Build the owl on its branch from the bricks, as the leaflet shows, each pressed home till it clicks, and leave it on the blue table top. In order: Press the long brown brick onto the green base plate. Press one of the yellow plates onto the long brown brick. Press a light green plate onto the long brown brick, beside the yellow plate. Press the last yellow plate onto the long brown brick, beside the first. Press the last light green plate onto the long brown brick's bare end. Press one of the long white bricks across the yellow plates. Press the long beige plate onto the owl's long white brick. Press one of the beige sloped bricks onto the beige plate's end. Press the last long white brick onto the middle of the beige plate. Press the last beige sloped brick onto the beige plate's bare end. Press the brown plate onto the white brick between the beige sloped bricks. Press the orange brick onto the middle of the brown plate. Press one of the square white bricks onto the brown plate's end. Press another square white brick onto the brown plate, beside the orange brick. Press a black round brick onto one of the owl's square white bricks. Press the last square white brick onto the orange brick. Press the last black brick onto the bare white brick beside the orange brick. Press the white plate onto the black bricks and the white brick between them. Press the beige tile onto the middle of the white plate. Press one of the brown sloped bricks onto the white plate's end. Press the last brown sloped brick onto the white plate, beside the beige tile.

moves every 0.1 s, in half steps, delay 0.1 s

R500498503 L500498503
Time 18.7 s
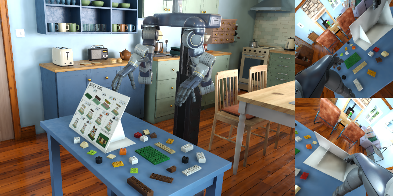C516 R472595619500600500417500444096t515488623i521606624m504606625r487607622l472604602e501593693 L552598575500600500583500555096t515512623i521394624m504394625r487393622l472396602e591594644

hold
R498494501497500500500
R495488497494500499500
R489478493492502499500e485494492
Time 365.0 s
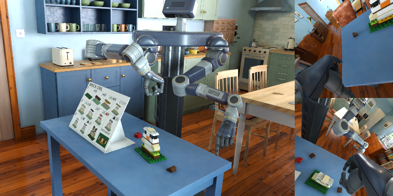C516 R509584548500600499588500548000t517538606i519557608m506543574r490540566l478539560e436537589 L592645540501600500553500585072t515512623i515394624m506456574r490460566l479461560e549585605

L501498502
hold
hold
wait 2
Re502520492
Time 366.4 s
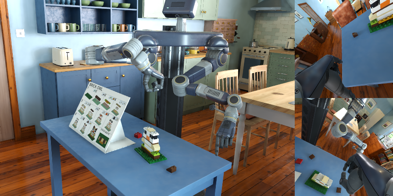C516 R508581549500600500588500547000t517538606i519557608m506543574r490540566l478539560e436545587 L592646540501600500554500584072t515512623i515394624m506456574r490460566l479461560e549585605

B489512460
R503496508500500500500 B485516449
B482519439
B481521432
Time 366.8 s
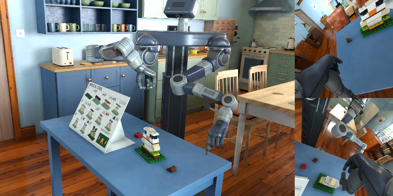C516 R500581561500600500594500535000t517538606i519557608m506543574r490540566l478539560e434545606 L581645542501600500565500576072t515512623i515394624m506456574r490460566l479461560e548585611

B480523429
B480523428
B480522430
B482520436
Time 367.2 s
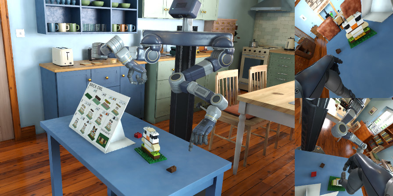C516 R490581584500600500599500514000t517538606i519557608m506543574r490540566l478539560e434545641 L564645547501600500580500561072t515512623i515394624m506456574r490460566l479461560e547585622

B484518445
B487514455
B491510468
B495505482
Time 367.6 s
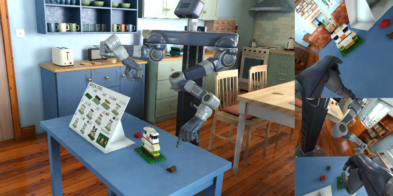C516 R486581602500600500600500498000t517538606i519557608m506543574r490540566l478539560e440545669 L554645554500600499588500547072t515512623i515394624m506456574r490460566l479461560e548585631

hold
hold
hold
hold
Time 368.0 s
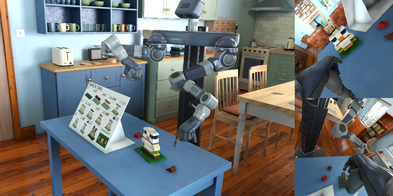C516 R485581604501600500600499496000t517538606i519557608m506543574r490540566l478539560e442545674 L552646554501600500589500546072t515512623i515394624m506456574r490460566l479461560e548585632

hold
E507499
E530499
E561498
